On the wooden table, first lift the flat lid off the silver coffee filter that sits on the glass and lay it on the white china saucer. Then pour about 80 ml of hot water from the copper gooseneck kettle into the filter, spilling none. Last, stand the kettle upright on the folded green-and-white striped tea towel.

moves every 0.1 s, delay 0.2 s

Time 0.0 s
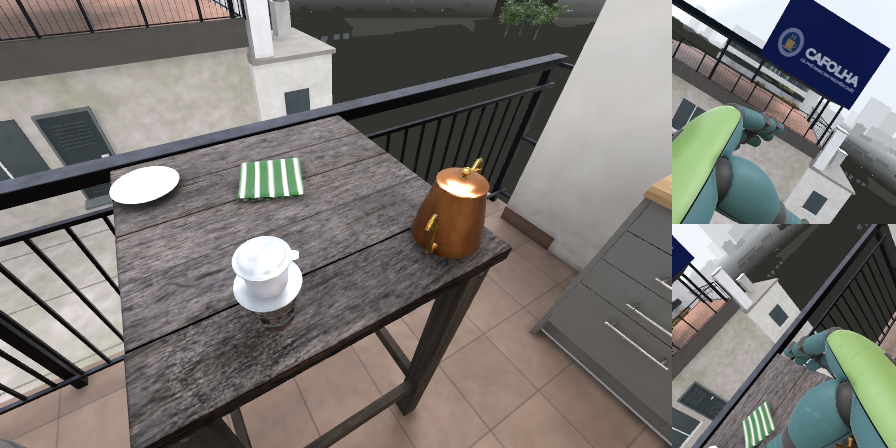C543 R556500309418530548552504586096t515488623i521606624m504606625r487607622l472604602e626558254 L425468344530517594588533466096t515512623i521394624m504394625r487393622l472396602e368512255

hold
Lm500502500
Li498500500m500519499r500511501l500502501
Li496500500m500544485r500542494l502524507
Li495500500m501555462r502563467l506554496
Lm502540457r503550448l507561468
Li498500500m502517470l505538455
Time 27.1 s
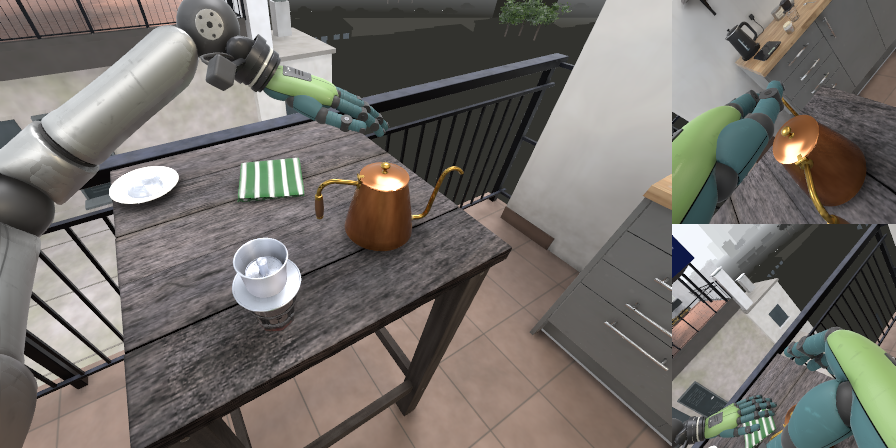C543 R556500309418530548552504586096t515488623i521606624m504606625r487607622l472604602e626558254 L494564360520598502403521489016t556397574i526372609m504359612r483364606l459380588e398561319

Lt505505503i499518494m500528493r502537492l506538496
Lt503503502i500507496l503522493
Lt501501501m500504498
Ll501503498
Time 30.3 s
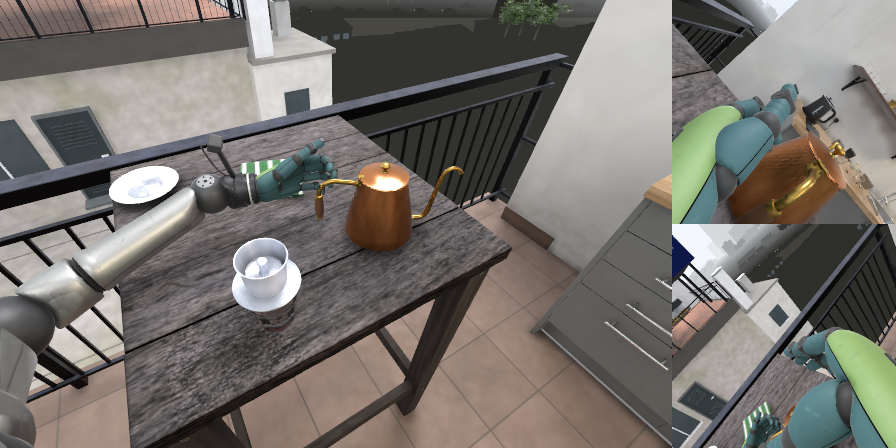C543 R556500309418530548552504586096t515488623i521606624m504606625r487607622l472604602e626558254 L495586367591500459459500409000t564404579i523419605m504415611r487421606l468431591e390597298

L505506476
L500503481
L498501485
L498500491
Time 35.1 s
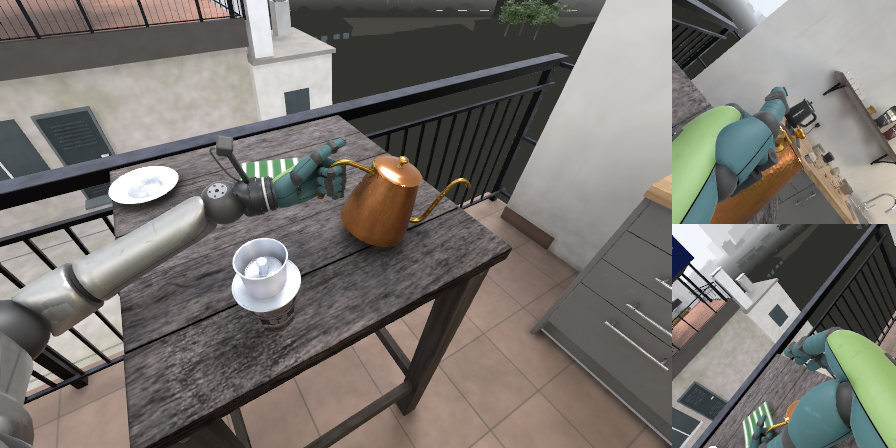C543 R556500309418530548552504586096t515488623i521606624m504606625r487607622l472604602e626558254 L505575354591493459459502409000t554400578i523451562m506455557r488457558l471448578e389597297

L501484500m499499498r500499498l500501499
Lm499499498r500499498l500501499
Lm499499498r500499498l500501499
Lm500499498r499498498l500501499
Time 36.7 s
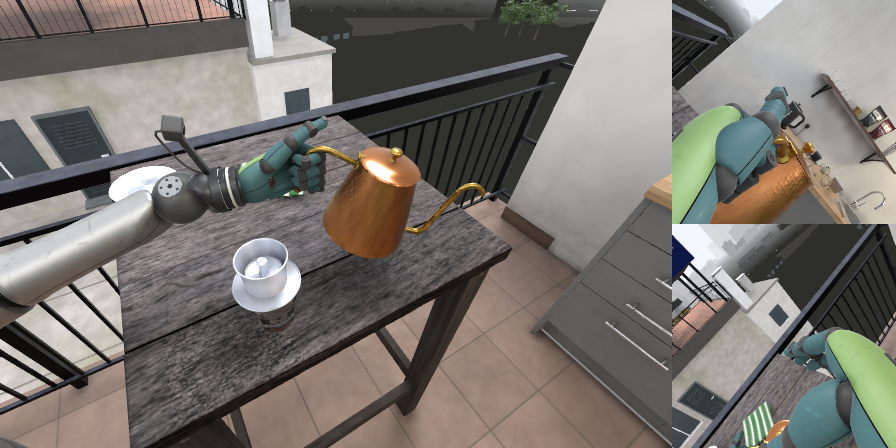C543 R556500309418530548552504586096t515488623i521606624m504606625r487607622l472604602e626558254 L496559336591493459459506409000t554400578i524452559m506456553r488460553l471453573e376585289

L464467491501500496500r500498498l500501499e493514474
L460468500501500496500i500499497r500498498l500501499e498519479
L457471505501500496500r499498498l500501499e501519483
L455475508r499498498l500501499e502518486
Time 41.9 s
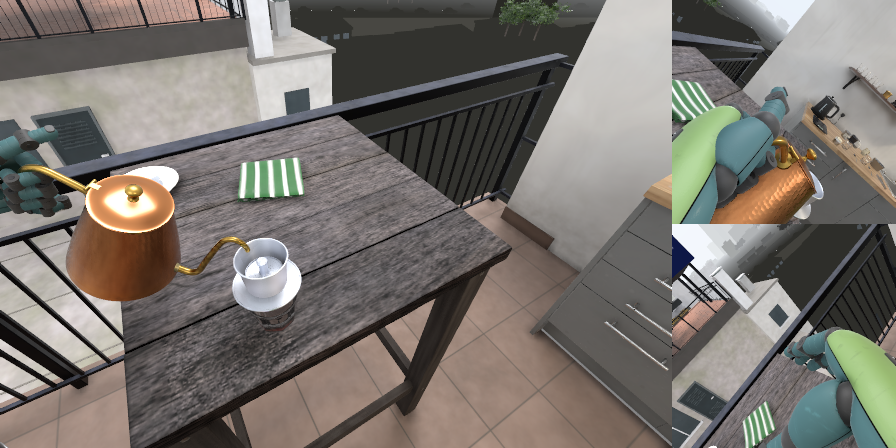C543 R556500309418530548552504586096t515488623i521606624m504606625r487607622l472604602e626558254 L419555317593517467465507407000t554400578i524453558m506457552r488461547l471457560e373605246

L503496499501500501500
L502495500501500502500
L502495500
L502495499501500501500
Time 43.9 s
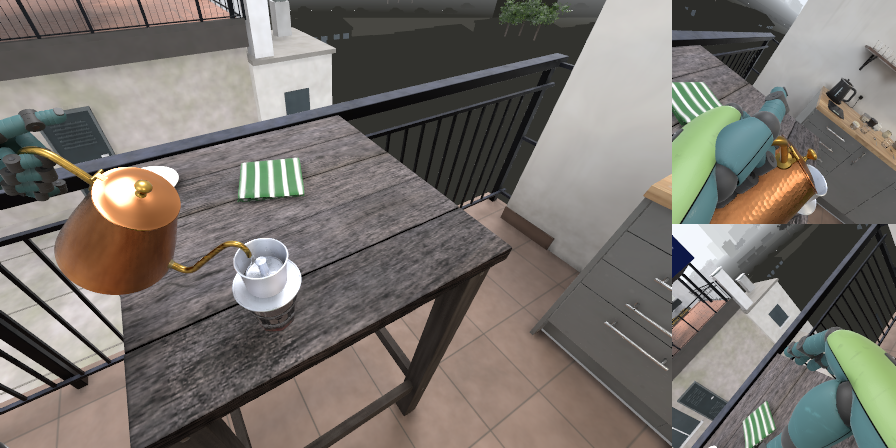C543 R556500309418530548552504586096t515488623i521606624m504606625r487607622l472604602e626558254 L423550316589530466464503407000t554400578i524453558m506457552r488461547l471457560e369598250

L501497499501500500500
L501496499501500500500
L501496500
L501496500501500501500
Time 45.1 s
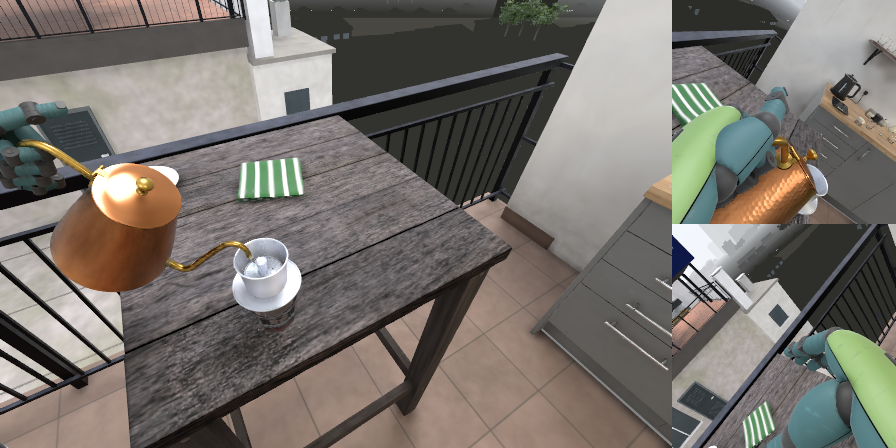C543 R556500309418530548552504586096t515488623i521606624m504606625r487607622l472604602e626558254 L424548316588534467464502407000t554400578i524453558m506457552r488461547l471457560e368595251

hold
hold
L500497500501500500500
hold
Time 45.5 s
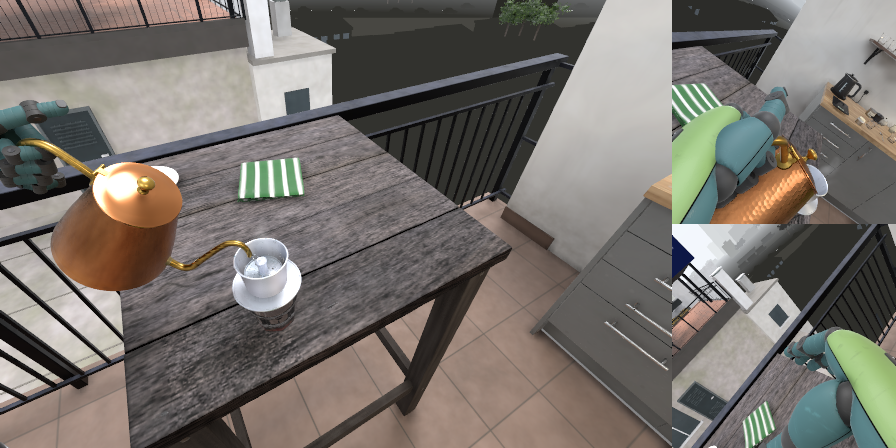C543 R556500309418530548552504586096t515488623i521606624m504606625r487607622l472604602e626558254 L425548316588534467464502407000t554400578i524453558m506457552r487461547l471457560e367595252

hold
hold
hold
hold
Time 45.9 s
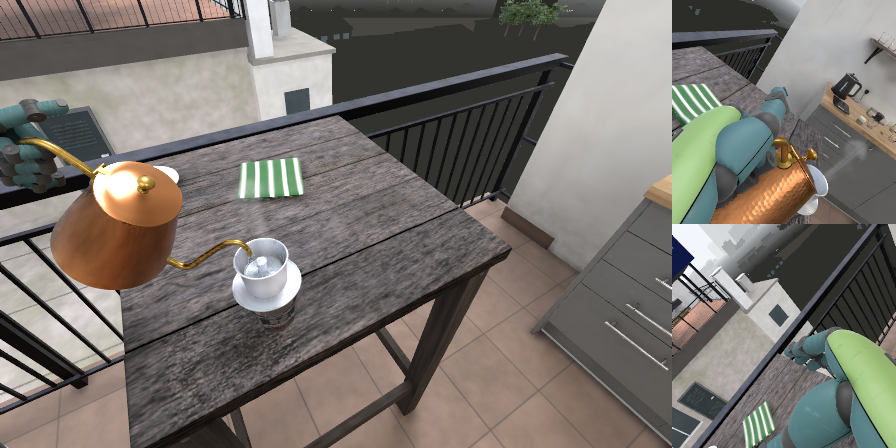C543 R556500309418530548552504586096t515488623i521606624m504606625r487607622l472604602e626558254 L425547316588535467464502407000t554400578i524453558m506457552r487461547l471457560e367595252

hold
L500498499500500500500
hold
L500497500501500500500
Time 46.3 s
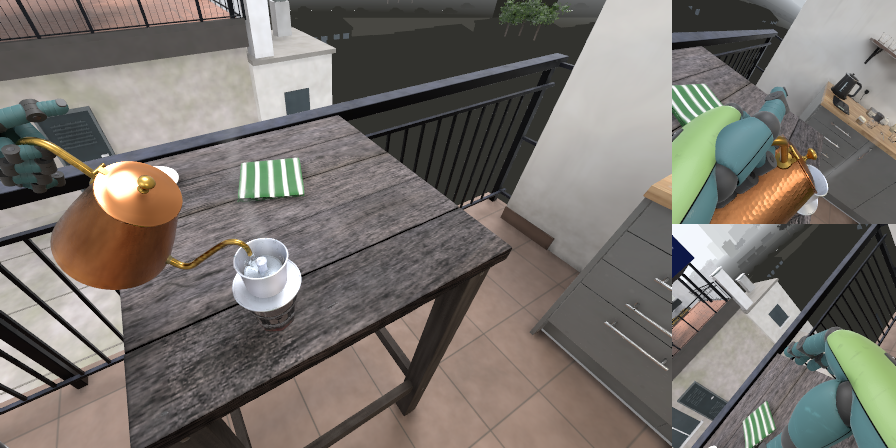C543 R556500309418530548552504586096t515488623i521606624m504606625r487607622l472604602e626558254 L425547316588535467464502407000t554400578i524453558m506457552r487461547l471457560e367595252

hold
hold
hold
hold
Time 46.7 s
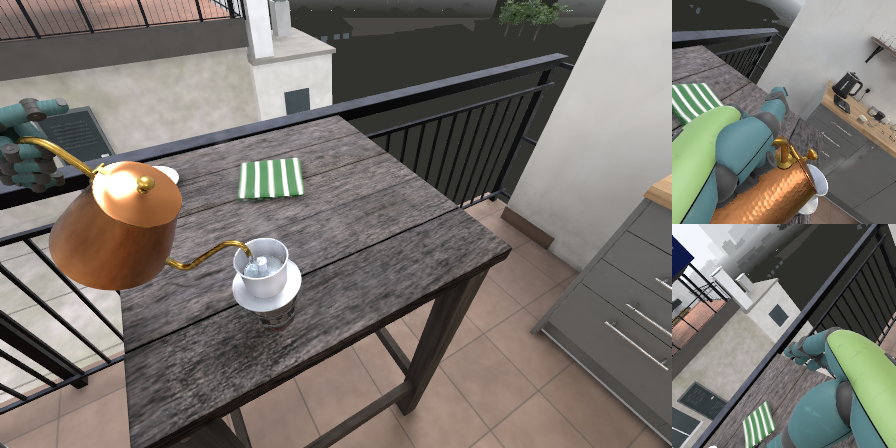C543 R556500309418530548552504586096t515488623i521606624m504606625r487607622l472604602e626558254 L425547316587535467464501407000t554400578i524453558m506457552r487461547l471457560e367594252

hold
hold
hold
L501498500
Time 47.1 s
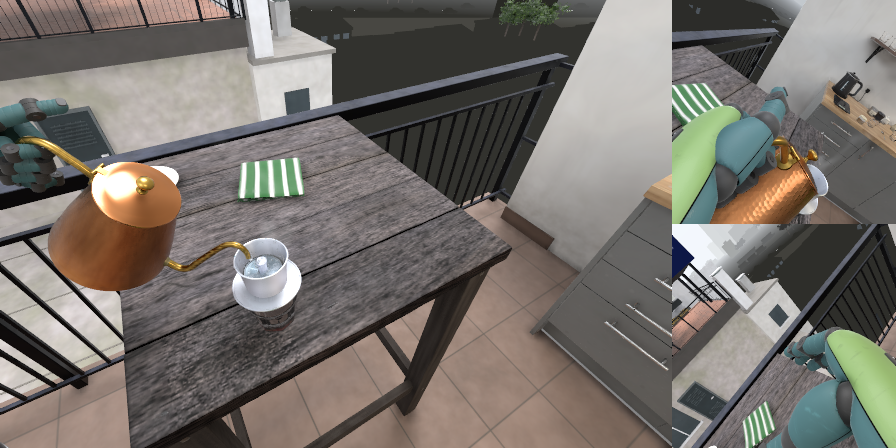C543 R556500309418530548552504586096t515488623i521606624m504606625r487607622l472604602e626558254 L425547316587535467464501407000t554400578i524453558m506457552r487461547l471457560e367594252

hold
L500498499501500500500
hold
hold
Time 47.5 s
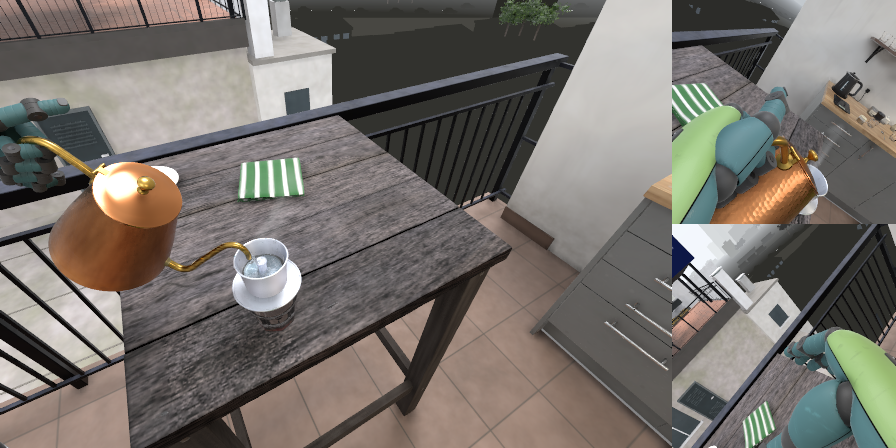C543 R556500309418530548552504586096t515488623i521606624m504606625r487607622l472604602e626558254 L425547316587535467464501407000t554400578i524453558m506457552r487461547l471457560e367594252

L500498500
hold
hold
hold
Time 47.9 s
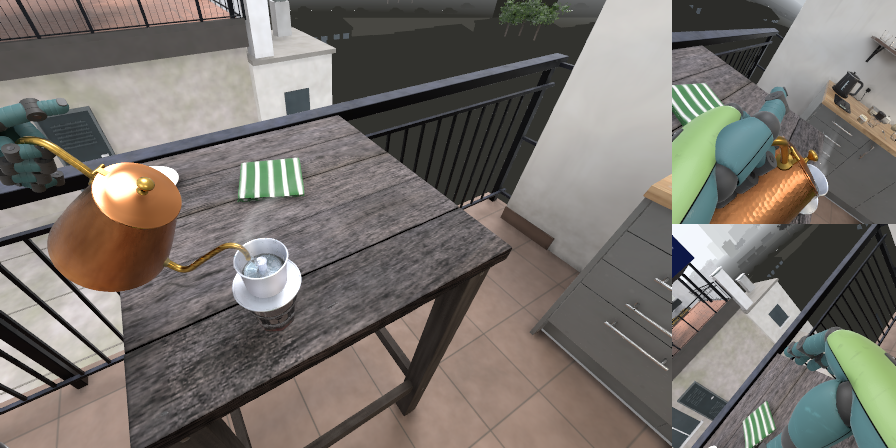C543 R556500309418530548552504586096t515488623i521606624m504606625r487607622l472604602e626558254 L425547316587536467464501407000t554400578i524453558m506457552r487461547l471457560e367594252

hold
hold
hold
Ll500500499
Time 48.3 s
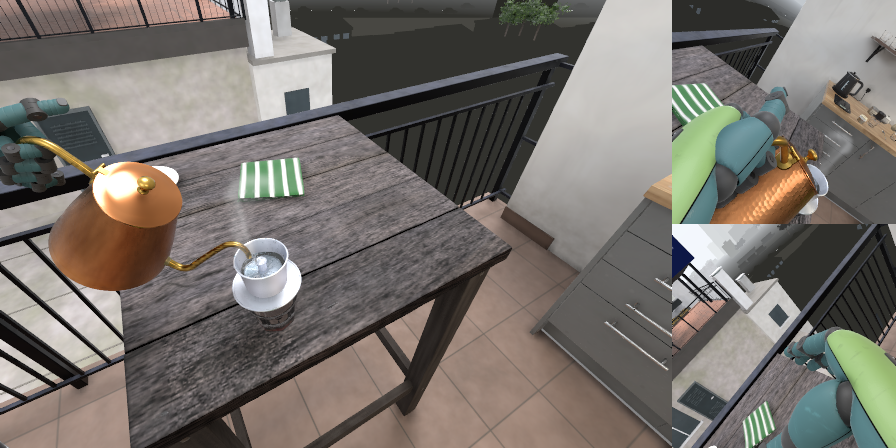C543 R556500309418530548552504586096t515488623i521606624m504606625r487607622l472604602e626558254 L425547316587536467464501407000t554400578i524453558m506457552r487461547l471457560e367594252

hold
L500497500
hold
hold
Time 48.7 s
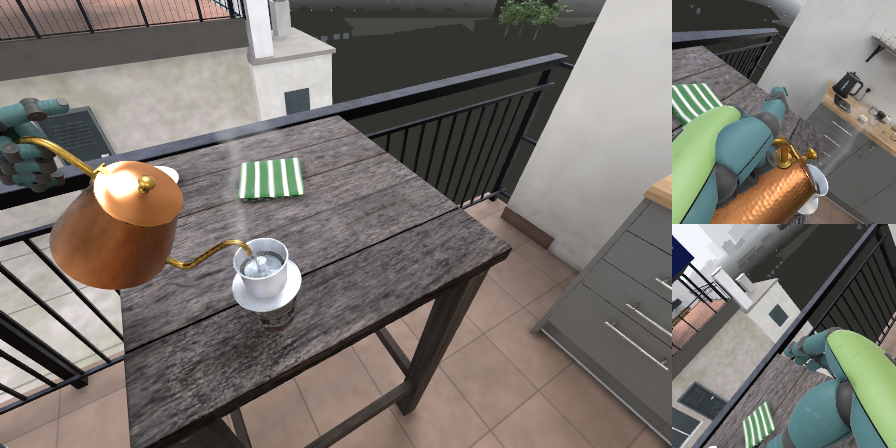C543 R556500309418530548552504586096t515488623i521606624m504606625r487607622l472604602e626558254 L425547316587536467464501407000t554400578i524453558m506457552r487461547l471457560e367594252

hold
hold
hold
hold
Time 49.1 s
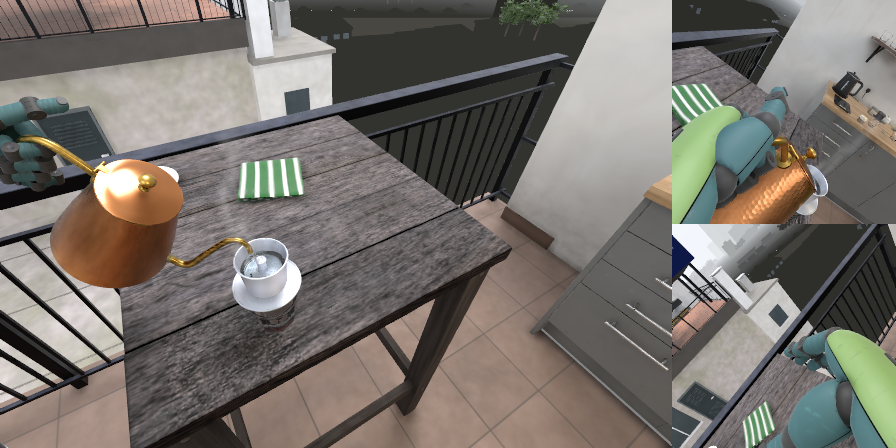C543 R556500309418530548552504586096t515488623i521606624m504606625r487607622l472604602e626558254 L425547316587536467464501407000t554400578i524453558m506457552r487461547l472457560e367594252

L500498500501500500500
hold
hold
hold
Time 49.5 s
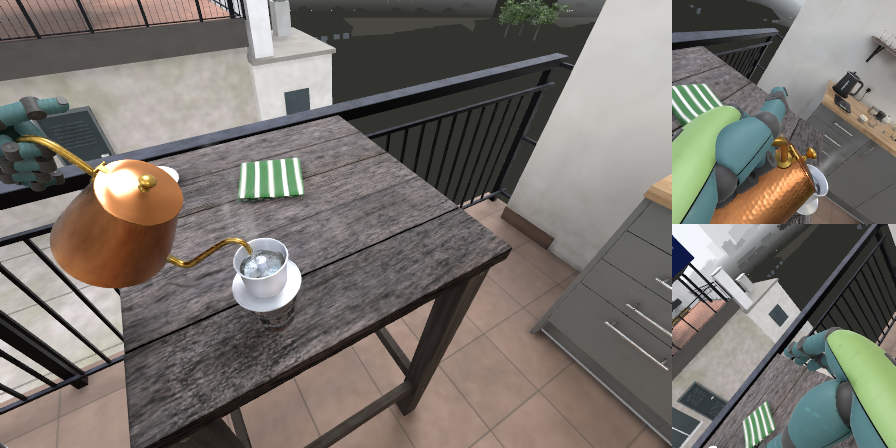C543 R556500309418530548552504586096t515488623i521606624m504606625r487607622l472604602e626558254 L425547316587536467464501407000t554400578i524453558m506457552r487461547l472457560e367594252

hold
hold
hold
hold
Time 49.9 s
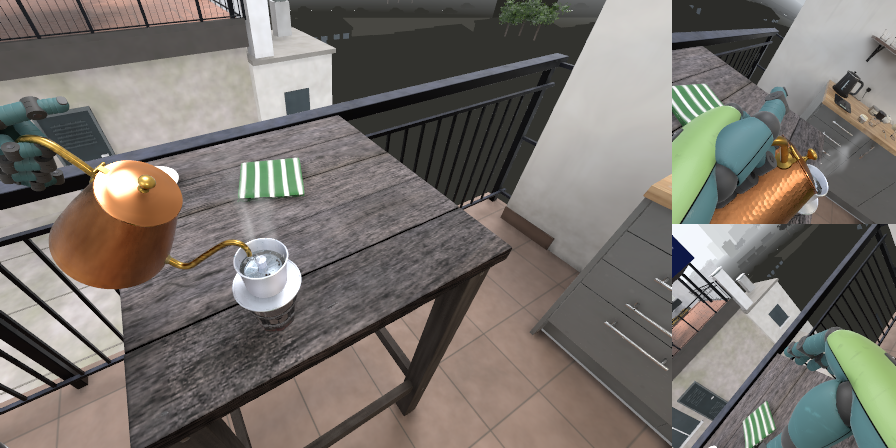C543 R556500309418530548552504586096t515488623i521606624m504606625r487607622l472604602e626558254 L425547316587536467464501407000t554400578i524453558m506457552r487461547l472457560e367594252

hold
hold
L500497500
hold
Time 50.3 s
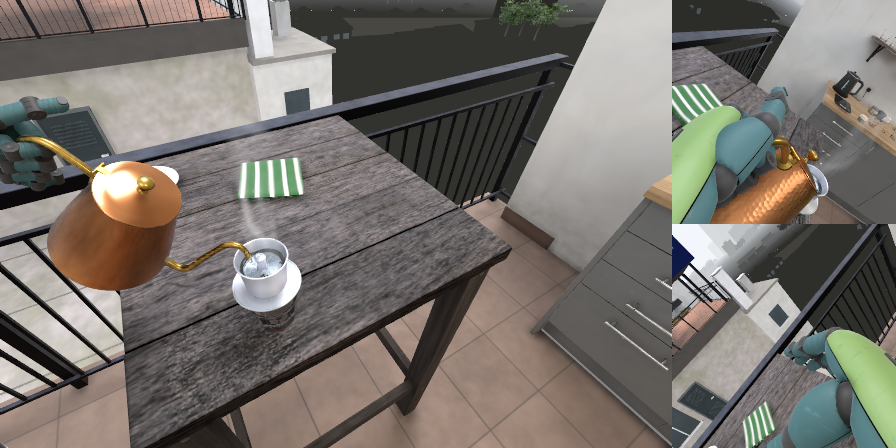C543 R556500309418530548552504586096t515488623i521606624m504606625r487607622l472604602e626558254 L425547316587536467464501407000t554400578i524453558m506457552r487461547l472457560e367594252

L500498499500500500500
hold
L500498500501500500500
hold
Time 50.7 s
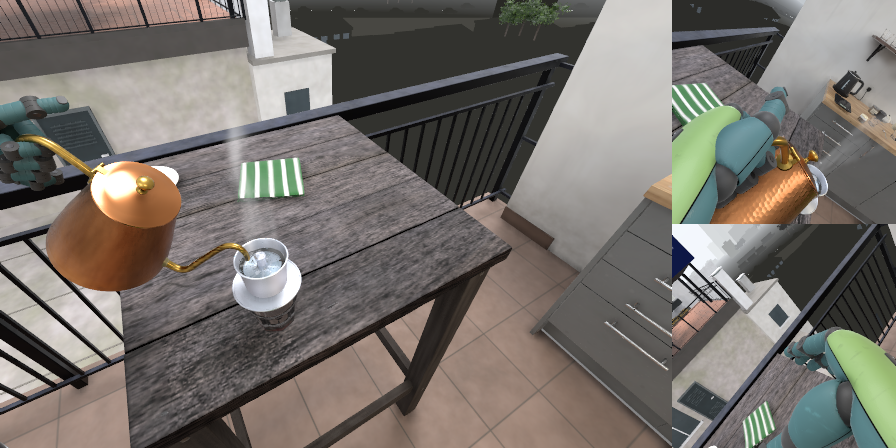C543 R556500309418530548552504586096t515488623i521606624m504606625r487607622l472604602e626558254 L425547316587536467464501407000t554400578i524453558m506457552r487461547l472457560e367594252

hold
hold
L500498500
hold
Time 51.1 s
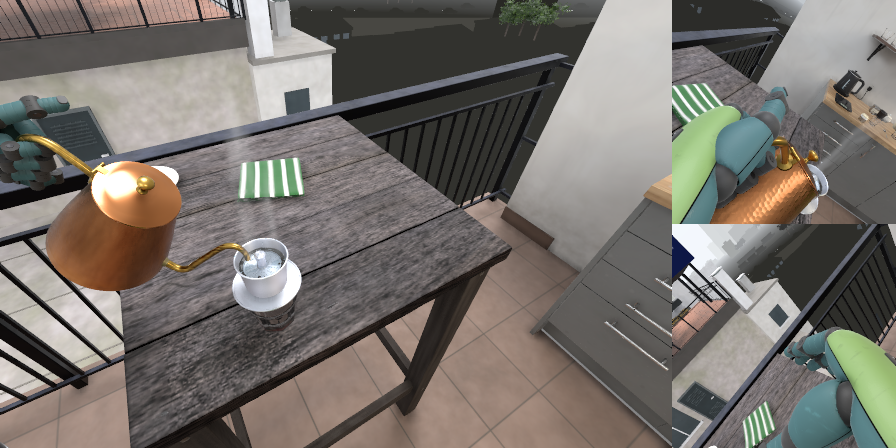C543 R556500309418530548552504586096t515488623i521606624m504606625r487607622l472604602e626558254 L425547316587537467464501407000t554400578i524453558m506457552r487461547l472457560e367594253

L499500500501500499500
L497502500500500497500e501503494
L495505500500500496500
L494506500500500495500
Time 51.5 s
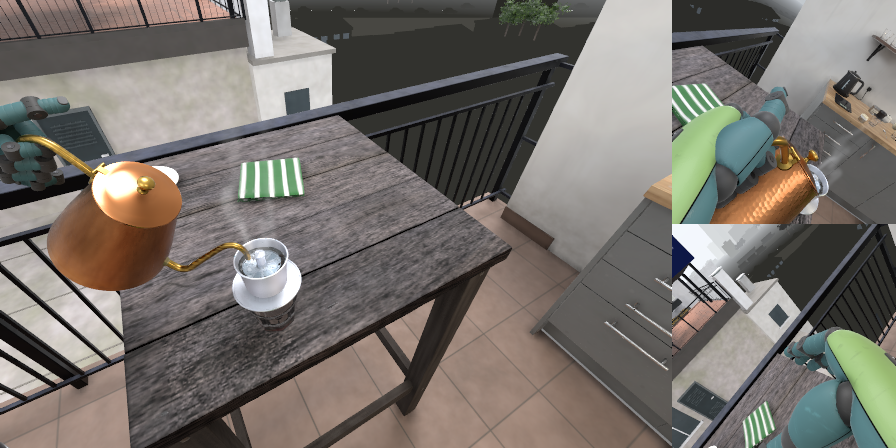C543 R556500309418530548552504586096t515488623i521606624m504606625r487607622l472604602e626558254 L425547316587536467464501407000t554400578i524453558m506457552r487461547l472457560e367594252

L494507500500500494500
L494507500500500494500
L494507500500500494500
L494507501501500494500
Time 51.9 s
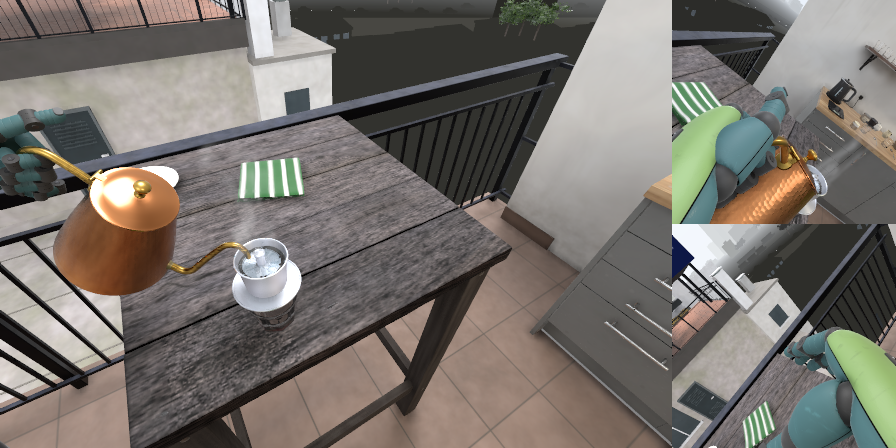C543 R556500309418530548552504586096t515488623i521606624m504606625r487607622l472604602e626558254 L423550316590529466464503407000t554400578i524453558m506457552r487461547l472457560e368597249

L495507501501500495500
L495506500500500495500
L496504499500500495500
L498502500
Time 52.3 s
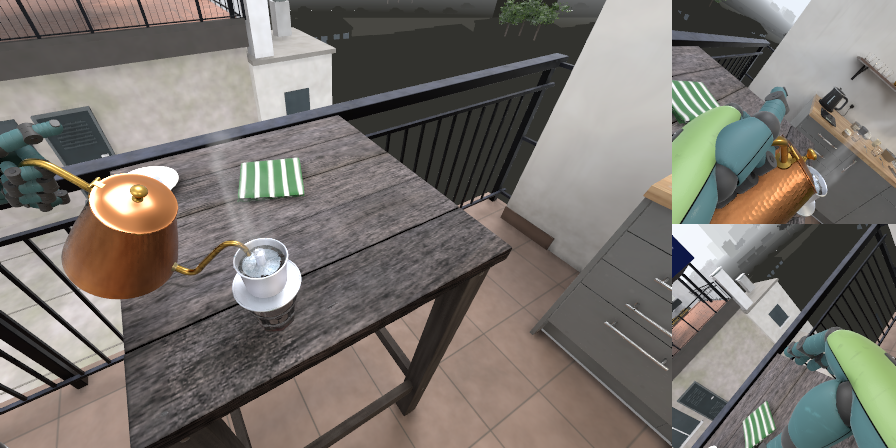C543 R556500309418530548552504586096t515488623i521606624m504606625r487607622l472604602e626558254 L420554317591523466464505407000t554400578i524453558m506457552r487461547l472457560e371602247

L499500500l500500499
hold
hold
hold
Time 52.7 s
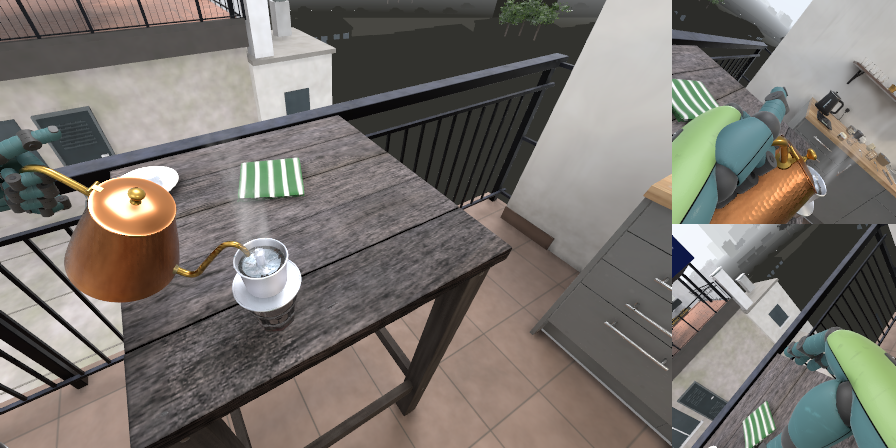C543 R556500309418530548552504586096t515488623i521606624m504606625r487607622l472604602e626558254 L420555317592520466465506407000t554400578i524453558m506457552r487461547l472457560e372604246

hold
hold
L498497500500500496500
L496495500500500493500
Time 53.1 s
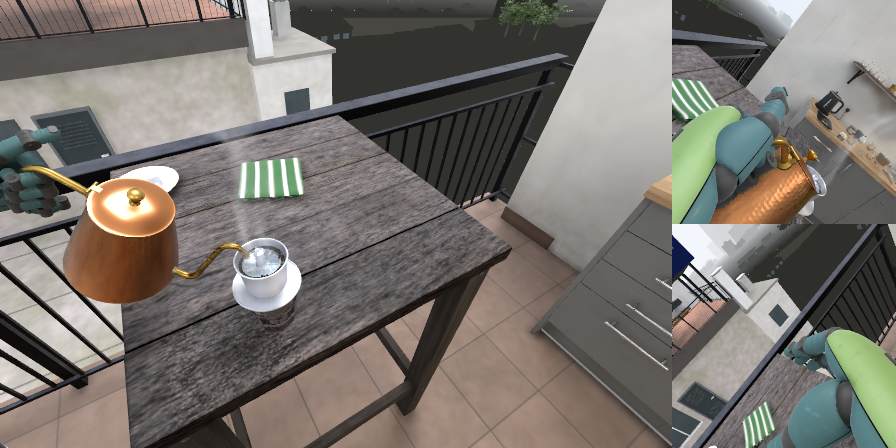C543 R556500309418530548552504586096t515488623i521606624m504606625r487607622l472604602e626558254 L420555316592520466465506407000t554400578i524453558m506457552r487461547l472457560e372604246

L494494501500500491500
L493495501500500490500
L493499501500500489500l500500499
L494503500500500489500
